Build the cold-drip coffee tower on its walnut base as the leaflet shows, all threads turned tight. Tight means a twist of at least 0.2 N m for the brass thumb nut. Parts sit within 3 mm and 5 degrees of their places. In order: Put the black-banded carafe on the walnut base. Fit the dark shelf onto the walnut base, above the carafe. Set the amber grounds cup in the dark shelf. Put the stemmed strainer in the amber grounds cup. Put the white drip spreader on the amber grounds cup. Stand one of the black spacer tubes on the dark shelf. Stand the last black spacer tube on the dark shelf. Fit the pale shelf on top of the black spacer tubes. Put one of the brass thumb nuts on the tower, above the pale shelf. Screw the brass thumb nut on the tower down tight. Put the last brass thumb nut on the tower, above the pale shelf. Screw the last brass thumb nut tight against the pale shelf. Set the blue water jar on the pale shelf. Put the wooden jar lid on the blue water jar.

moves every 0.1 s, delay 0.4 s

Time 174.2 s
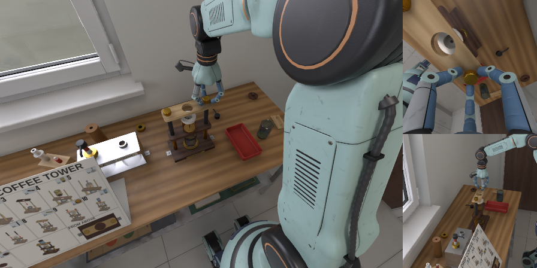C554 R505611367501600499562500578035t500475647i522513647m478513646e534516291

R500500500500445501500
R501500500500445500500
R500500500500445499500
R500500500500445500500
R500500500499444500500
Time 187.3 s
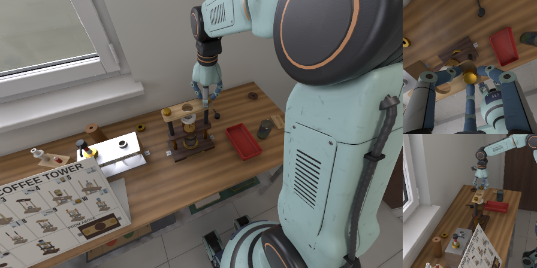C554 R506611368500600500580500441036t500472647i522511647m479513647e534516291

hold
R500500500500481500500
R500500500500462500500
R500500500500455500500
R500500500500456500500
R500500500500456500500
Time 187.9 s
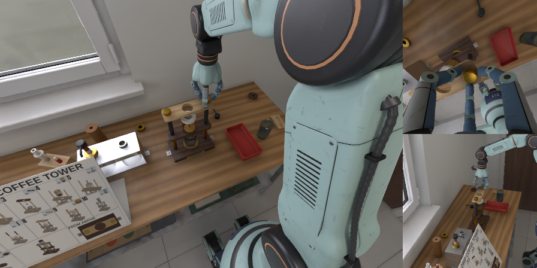C554 R506611368500600500582500443035t500475647i522512647m478512647e534516291

R500500500500455500500t500505500i495498500m505498500
R500500500500455500500
R500500500500458500500t500505500i495497500
R501500500500474500500t500505500i495497500m505497500
Rt500505500i499499500m501500500
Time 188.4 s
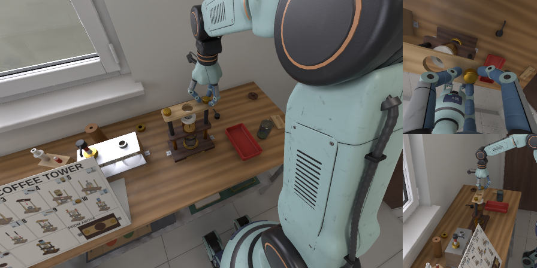C554 R506611368500600500597500523035t500475647i522512647m478512647e534516291

Rt500501500i498498499m501499500
Rt500510495i485491492m514492493
R500501500500501500500t500520489i473484482m526485483
R500500500500507500500t500527483i466480473m533482474
R499499500500514500500t500524486i470482478m529484479
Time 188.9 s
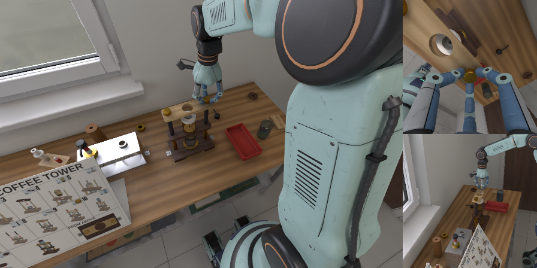C554 R506611368500600500575500566024t500481647i518511648m483510647e534516291

R499498500500517500500t500518490i476486484m522488486
R499498500500517500500t500518490i474486483m523487485
R499498501500517500500t500521488i470485480m525484482
R499498501500517500500t500524486i466485476m527481479
R499498501500518500500t500525485i464485474m527480478
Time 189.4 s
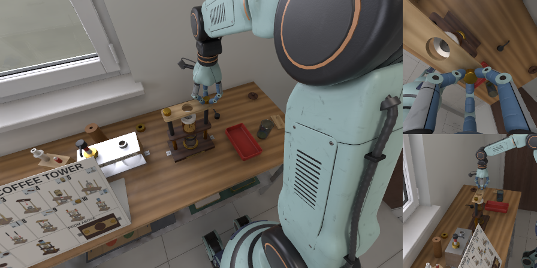C554 R506612367501600500583500556019t500483646i517509646m486509645e534516291

R499498501501518501500i464487475m525478479
R500500500500500500500i462489475m523477479
R500500501
Ri461490474m521476479
hold
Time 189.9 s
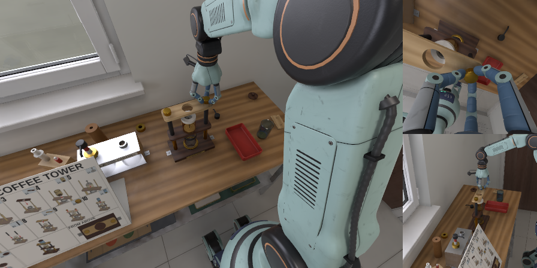C554 R506612367501600499596500527020t500483646i520505646m490512645e534516291

hold
Rt501523486i462489475m523478479
Rt500512494i481493491m512489492
R500499501t500499500i500500501m500500501
Rt500498500i502501500m498501500
R500498501t500496500i503502500m496501500
Rt500493500i505506499m491503499
R500499500t500491500i504507499m489502500
Rt500494501i502505500m491501501
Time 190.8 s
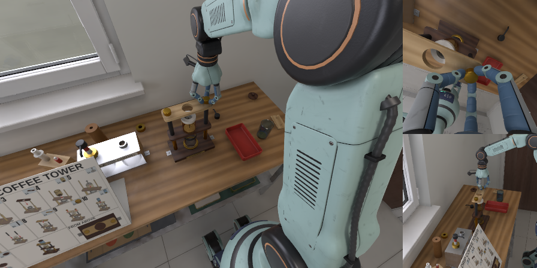C554 R506611367501600499595500530023t500481646i521506647m488512646e534516291

Rt500498500i500503500m496500501
Rm499499501
hold
Rt500504500i496498500m504497500
R500500501
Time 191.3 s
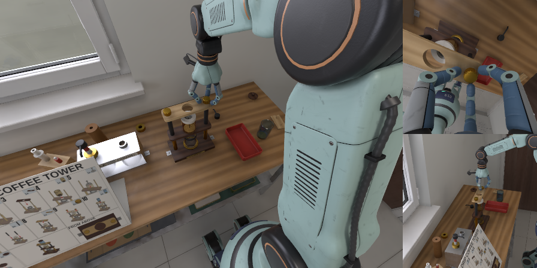C554 R506611367501600499595500530040t500472646i525513646m477515646e534516291

Rt500504501m504497500
R499500501t500504500i496498500m504497500
R499500501500501501500t500504500i496498500m504498500
R500500500500507501500t500505500i496498500m505498500
R501500500500514500500t500505500i496498500m501500500
R500500500500517499500t500502500i500501500
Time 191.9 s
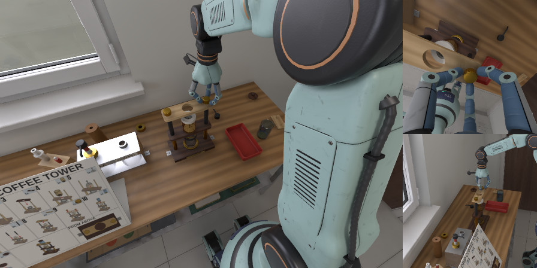C554 R506611368501600499595500530030t500477647i521511646m481511647e534516291

R500500500500517500500t500510495i487494494m513492493
R500500500500517500500t500519490i476487485m525485484
R501500500501517500500t500518490i475487485m524484484
R500499500501517500500t500519489i474489484m524484483
R500498500500517500500t500521488i471490482m526482481
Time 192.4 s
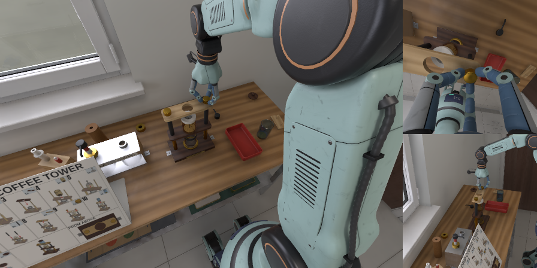C554 R506611368500600499600500507023t500482647i518509646m483511647e534516291

R500498501500517500500t500524486i467489479m527479478
R500498500500517500500t500525485i465489477m527477477
R500498500500518500500i466490478m526476477
R500498501500518500500i465491477m524474477
R501498501500517500500i463493477m522472478
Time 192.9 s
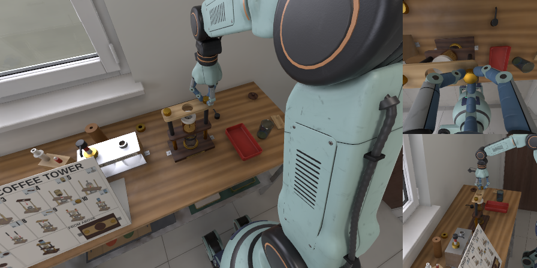C554 R506611368500600499598499478020t500483646i518505645m487512646e534516291

R501498501500518500500
R502498502500518500500t501524485i461497477m520470478
R502498501501518500500
R501498500501518500500t501524485i462500477m521467476
R501497499500518500500t501524485i463502479m520466476
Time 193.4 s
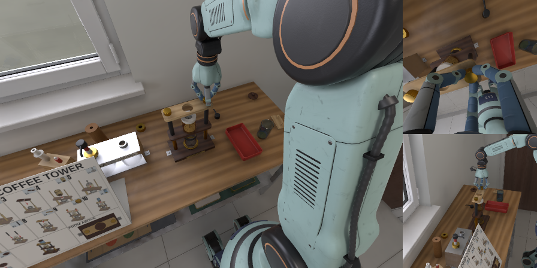C554 R505611367500600499586499448020t500483646i521502645m491514645e534516292

R500497499500518500500t501524485i464504479m520465475
R500497499500516499500t501524485i464506479m519464475
R500496498501510499500t501523486i464508480m518462475
R500496498501504500500t501523486i463509480m517461475
Rt502523486i463510480m517460475
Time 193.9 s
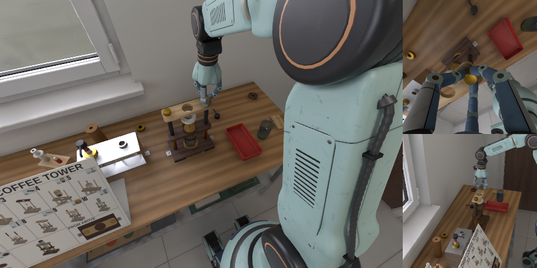C554 R506612368500600499564499423019t500484645i517498644m490516645e534516291

Rt502523486
Rt501518490i469502484m520469479
Rt500506497i491499496m506488495
R500495498t500499500i501500500m499500500
Rt500497500i502503500m497501500
R500496499500501500500t500496499i503505500m495502500
R500497499t500492500i507509501m489502501
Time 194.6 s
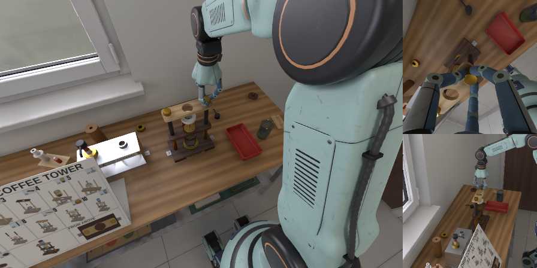C554 R506612368500600499555499417019t500484645i517498644m491516645e534516291

Rt500491500i507510501m489498501
Rt500495501i502512502m491497501
Rm495496500
Ri498505501m498498500
hold
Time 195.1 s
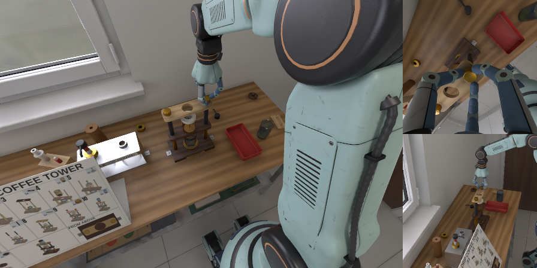C554 R506610368500600499554499416033t500476645i524503645m484518646e534516291

R501498500
R503490501502500500500
R507482501505501501500t500493500i505503500m494503500
R519479501511503503500t500481500i516509500m483509500
R533480501516505504500t500480500i517510500m482509500
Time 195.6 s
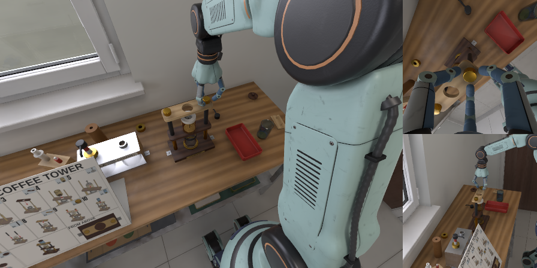C554 R506610368500600499554499416039t500473646i524514647m477514646e534516291

R544488500517508504500t500486500
R550499501514512504500
R556513502508515503500
R559523503503518502500m499501500
R559530502500519501500
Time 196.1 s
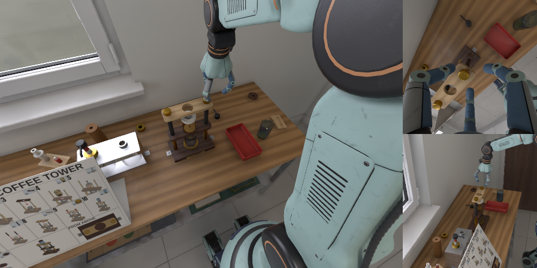C554 R514602369497599515551514415068t500457646i536520647m464521647e539511280

R558536501499518500500
R555541501499517501500
R551545500499517501500
R543548500498515501500
R536549499498512502500
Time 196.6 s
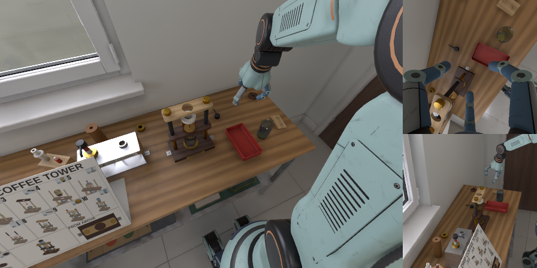C554 R545609370498596529523529407081t500451646i542524647m458524646e544509274

R527544499499509502500
R520536500500506501500
R511528501500504500500
R505522501
R502512501
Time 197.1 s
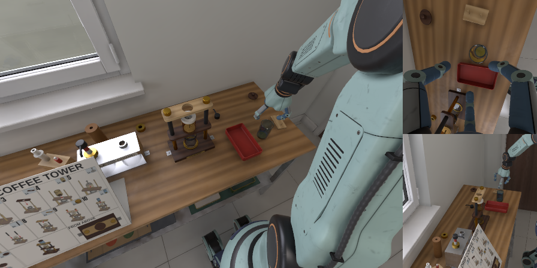C554 R572636369503597526493526404081t500451646i542524647m458524646e552516293

hold
hold
hold
hold
hold
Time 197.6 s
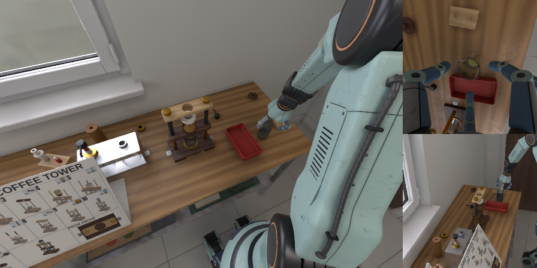C554 R577648370503597526488526404081t500451646i542524647m458524646e554520300

hold
R499508503
R498516507
R499521507
R501523505t500505500i496498500m504497500
R501521503
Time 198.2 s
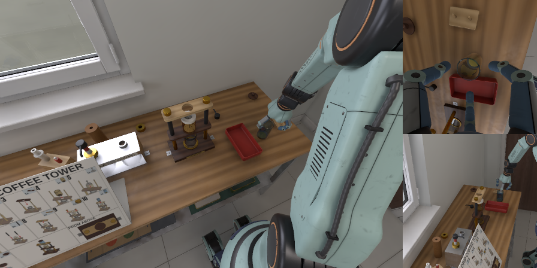C554 R577648370504596526488526404081t500451646i542524647m458524646e554520300

R500516502t500505500i496498500m504498500
R500509501500500500500t500505500i496498500m504498500
Rt500501500i499499500m501500500
Rt500504499i494497499m506497499
Rt500504500i496498500m504498500
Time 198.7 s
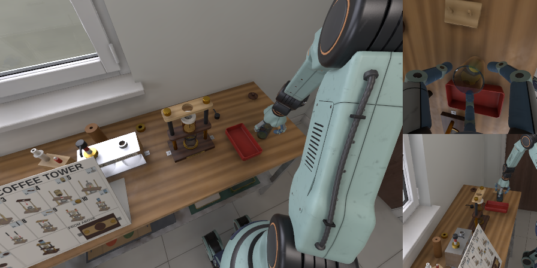C554 R577659372504597526488526404074t500455646i539522647m461522646e556526309

Rt500511500i490494500m510494500
Rt500511501i490494501m509494501
Ri490494500m510494500
Rt500502499i496497498m503498499
Rt500507497i491494496m509495496
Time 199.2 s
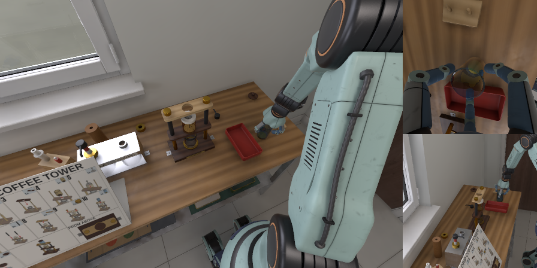C554 R577661373504597526488526404062t500461646i533519646m467519646e557527310

Rt500511495i486492493m514493494
Rt500511496i486493495
hold
hold
R499490500
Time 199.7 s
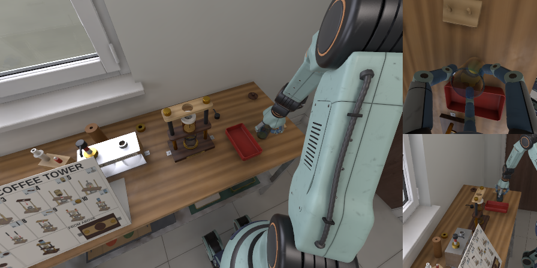C554 R577661373504597526488526404054t500465647i530517647m470517646e557527310

R498477499500498500500
R494465498499494500500
R489456498498490500500
R483448498498486500500
R477444497499483500500
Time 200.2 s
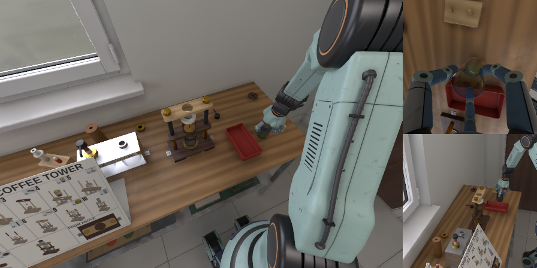C554 R576658372503597526488526404053t500466646i530517646m470518646e556526309

R469444495499483499500
R463447494499484500500
R459451493499485500500
R456453493499486500500
R453456492499487500500
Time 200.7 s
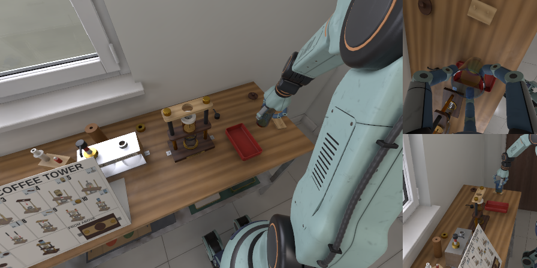C554 R567631371498597524512524404053t500466646i530517646m470518646e551516293

R452457492499487501500
R451458492499487501500
R450461492500486501500
R447463492500486501500
R445467492500486501500
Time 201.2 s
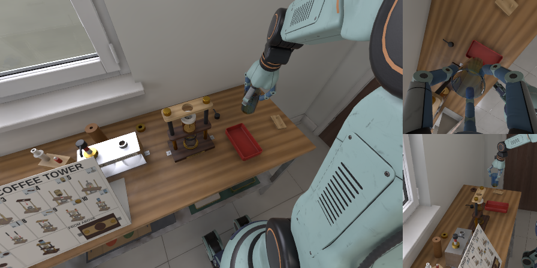C554 R541603367493598521539522411053t500466646i530517646m470518646e544508272

R445475493500485501500
R447484494500485502500
R451498497500486502500
R457509499500487503500
R465514499500489503500
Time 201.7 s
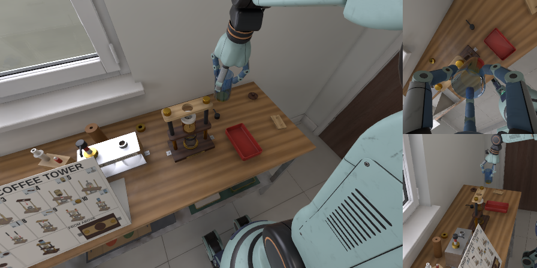C554 R516586363488597519559522422053t500466646i530517646m470518646e543507267

R474514499501492502500m513492495
R482514499501495501500
R489512500500497501500
R495508500500498501500
hold
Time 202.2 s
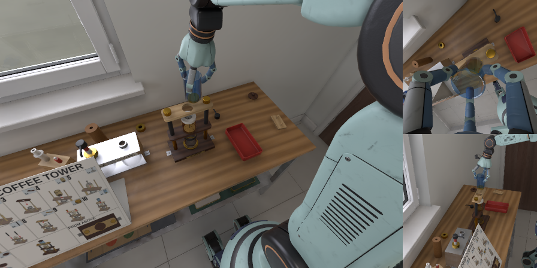C554 R491588361481597516575524439053t500466646i530517646m470517646e540509273

hold
hold
hold
R500500500
R500502499499500500500
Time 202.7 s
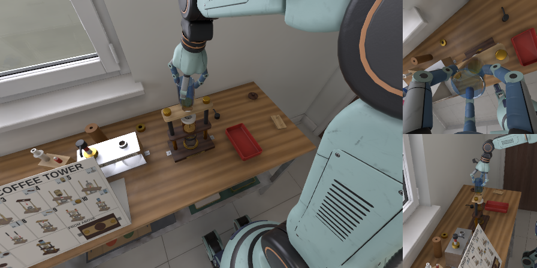C554 R488592361480597515577525442053t500466646i530517646m470517646e539509275

R500503498
R500504499
R500504500
R500504500
R500505500
R500505500
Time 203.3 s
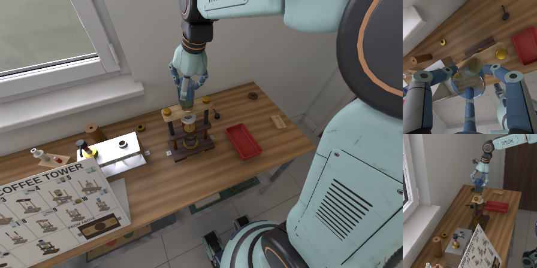C554 R488593360480597514577525441053t500466646i530517646m470517646e539509275

R500505499
R501504499
R500504500
R500504501
R500505500
